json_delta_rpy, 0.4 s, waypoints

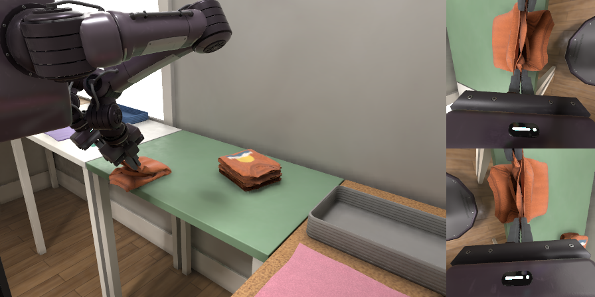R 322 -38 76, 49 19 -85, 87 -1 50, 3. L 323 83 75, 49 -20 -85, -87 1 -50, 3. Base. Camera -192 -777 482, 72 58 -38, 63 -78 2

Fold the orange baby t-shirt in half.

{"right": {"position": {"x": -8.0, "y": -0.1, "z": -33.2}, "rotation": {"roll": 0.1, "pitch": -4.2, "yaw": 0.1}, "grip": 0.00}, "left": {"position": {"x": -9.3, "y": 0.0, "z": -31.5}, "rotation": {"roll": -0.6, "pitch": -3.7, "yaw": -0.3}, "grip": 0.02}, "base": {"forward": -0.4, "left": -0.1, "turn_left": 0.0}}
